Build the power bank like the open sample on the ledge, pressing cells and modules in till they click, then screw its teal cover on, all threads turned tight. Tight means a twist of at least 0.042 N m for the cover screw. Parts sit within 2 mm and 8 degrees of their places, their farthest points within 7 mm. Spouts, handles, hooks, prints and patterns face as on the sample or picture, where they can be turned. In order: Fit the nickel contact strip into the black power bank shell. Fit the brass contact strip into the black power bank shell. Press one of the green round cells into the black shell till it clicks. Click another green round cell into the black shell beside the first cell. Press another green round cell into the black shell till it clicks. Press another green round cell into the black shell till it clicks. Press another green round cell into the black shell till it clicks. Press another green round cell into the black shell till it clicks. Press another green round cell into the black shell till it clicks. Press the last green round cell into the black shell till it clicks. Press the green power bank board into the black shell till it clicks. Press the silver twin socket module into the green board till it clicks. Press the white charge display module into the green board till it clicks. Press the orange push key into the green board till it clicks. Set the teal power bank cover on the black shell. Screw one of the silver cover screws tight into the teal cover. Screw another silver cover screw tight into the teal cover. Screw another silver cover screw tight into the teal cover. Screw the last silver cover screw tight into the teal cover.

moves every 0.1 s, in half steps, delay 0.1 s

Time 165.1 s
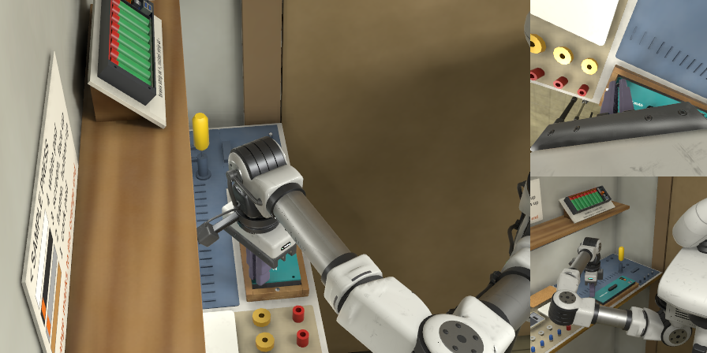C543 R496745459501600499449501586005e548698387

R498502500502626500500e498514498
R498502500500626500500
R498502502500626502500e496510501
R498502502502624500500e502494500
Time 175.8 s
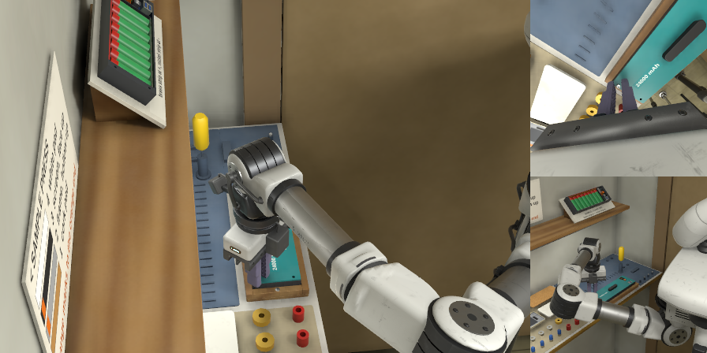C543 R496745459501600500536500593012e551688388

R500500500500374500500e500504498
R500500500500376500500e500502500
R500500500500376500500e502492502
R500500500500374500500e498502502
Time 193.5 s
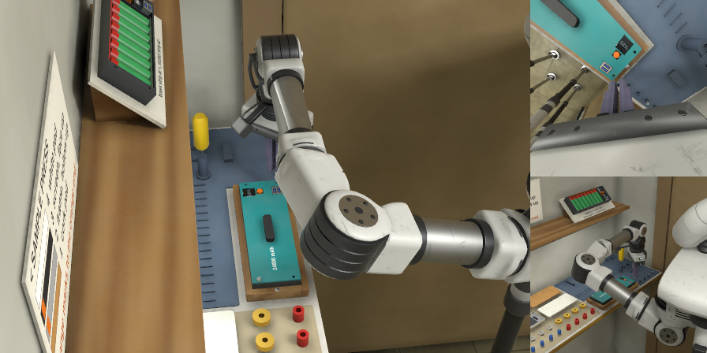C543 R503741516500600499408500538006e523687429

R502504488500472498500
R501502496500488498500
hold
hold
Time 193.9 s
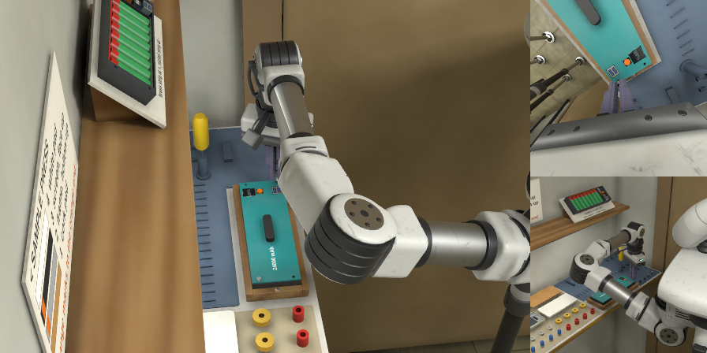C543 R503742515500600499403501526006e524686427

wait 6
R500502498
R500504498
R500508498
R500508500
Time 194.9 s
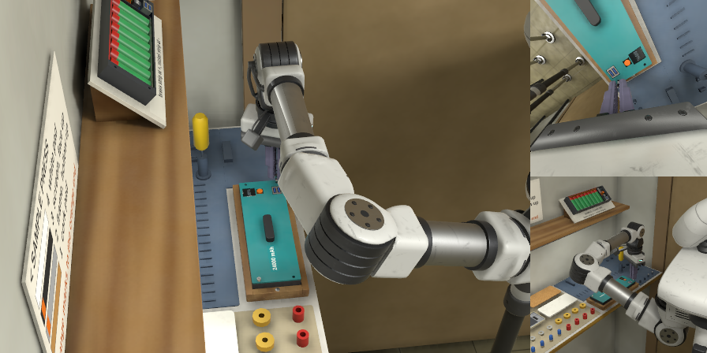C543 R503742514500600499403500526006e524687427

R500510500
R500510500
R500508500
R500506500
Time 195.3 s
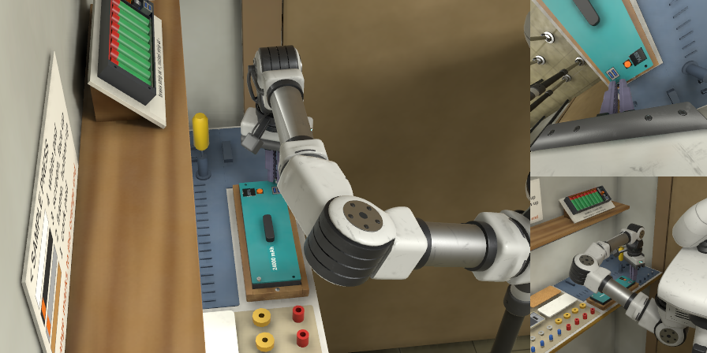C543 R503744514500600499403500526006e524687427

hold
hold
R500502500500536500500
R500502500500576500500
R500502500500604500500
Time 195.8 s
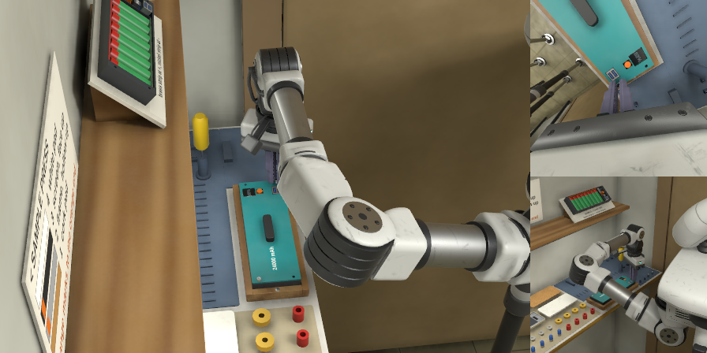C543 R503744514500600499409501542006e523689427

R500502500500616500500
R500502500500622500500e488540500
R500502500500624500500
R500502500500624500500
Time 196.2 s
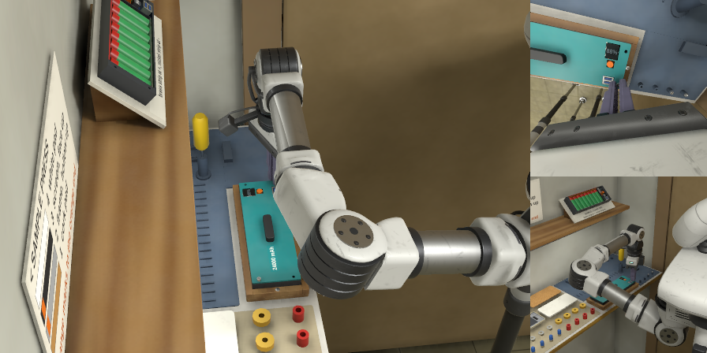C543 R503744514500600499469501595006e521696427

R500502500500624500500
R500502500500624500500
R500502500500624500500e498508500
R500502500500624500500e500500498
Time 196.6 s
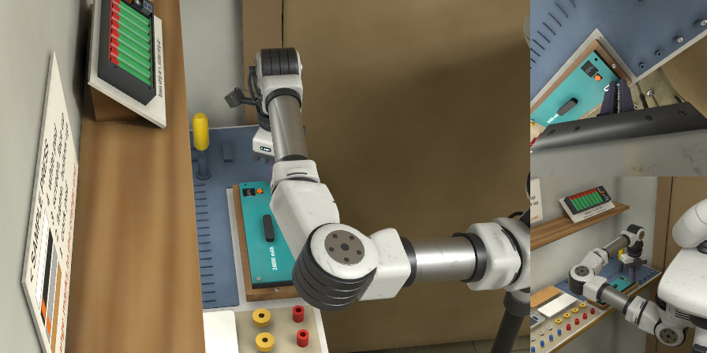C543 R503744514500600499554501584006e520700427

R500502500500624500500
R500502500500624500500e498508502
R500502500500624500500e502492500
R500502500500622500500
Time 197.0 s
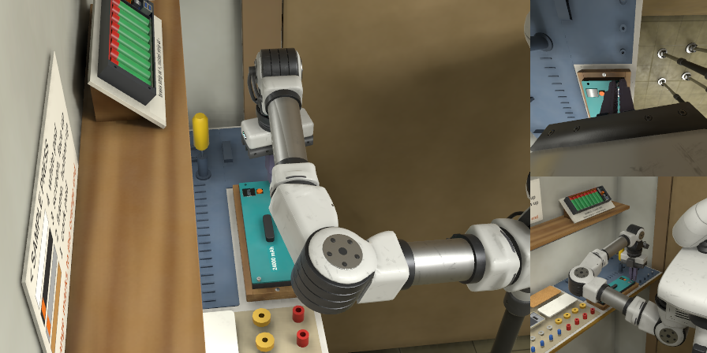C543 R503744514500600500599500511006e520700427

R500502500498622500500e498506502
R500502500498624500500e502492498
R500502500500624500500
R498502500500624500500
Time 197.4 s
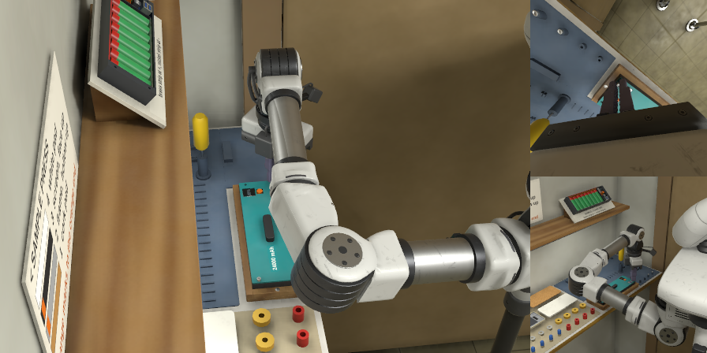C543 R503744514500600499571500430006e520700427

R498502500500624500500e500498500
R500502500500624500500
R500502500500622502500
R500502500500622500500e500502502
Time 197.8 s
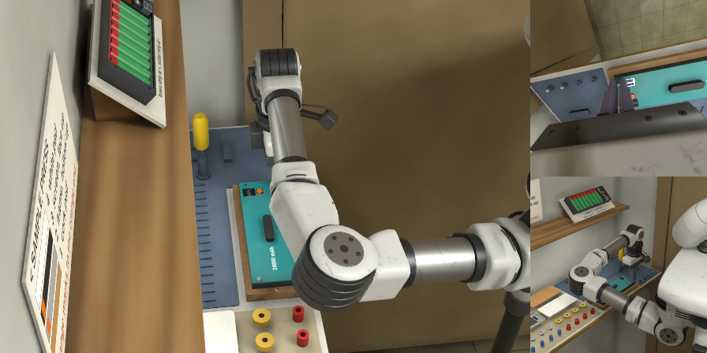C543 R503745514500600500491500400006e519702427

R500502500498622500500e504484499
R500502500500612500500
R500502500500594500510
R500502500500556500506
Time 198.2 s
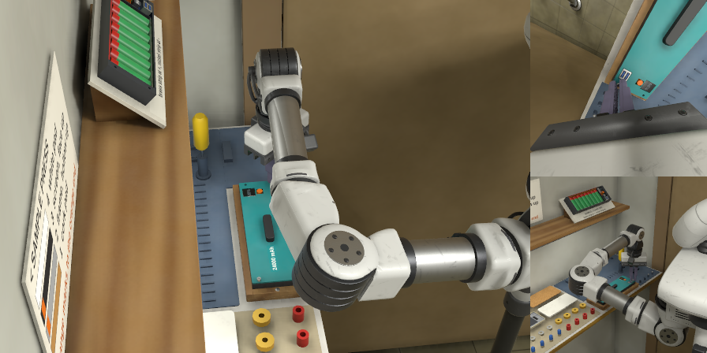C543 R503745514500600500421500439006e519702427

R500502500500522502500
hold
R498500500500494500500
R498500500500462500500
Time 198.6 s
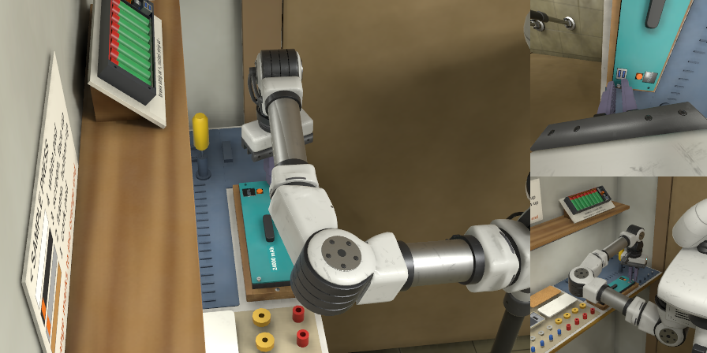C543 R503745514500600500411500453012e519702427

R500500500500426500500
R500498500500398500500
R500498500500382500500
R500500500500376500500
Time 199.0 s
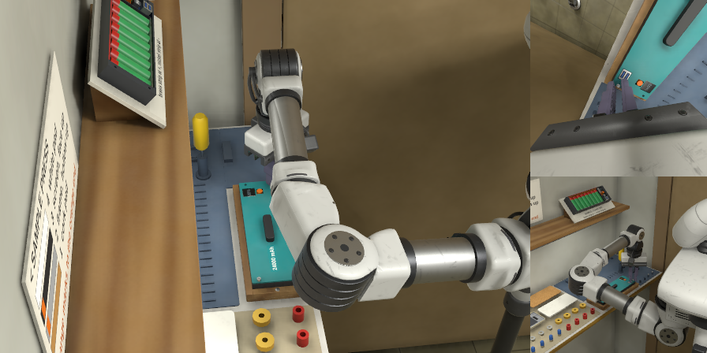C543 R503745514500600499450499413012e520698427

R500500500502376500500
R500500500502376500500
R500500500500376500500
R502500500500374498500
